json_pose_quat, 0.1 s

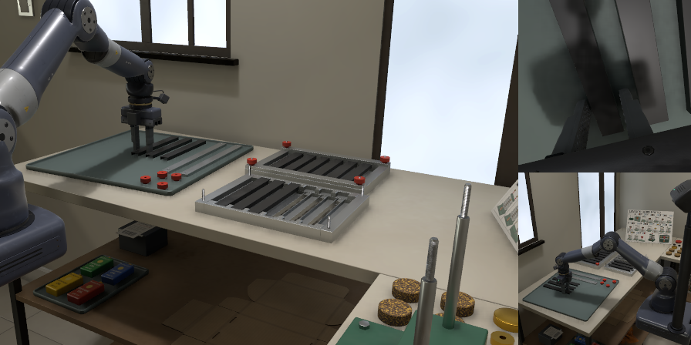R 660 143 19, -1 0 -100, 8 -100 0, 35. Base. Camera -505 -889 445, 83 46 -31, 49 -87 1
{"arm": {"position": [0.660, 0.143, 0.019], "rotation": [0.001, 0.999, 0.039, -0.003], "gripper": 0.035}, "base": [0.000, 0.000, 0.000]}

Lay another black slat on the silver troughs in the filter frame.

{"arm": {"gripper": 0.000}}
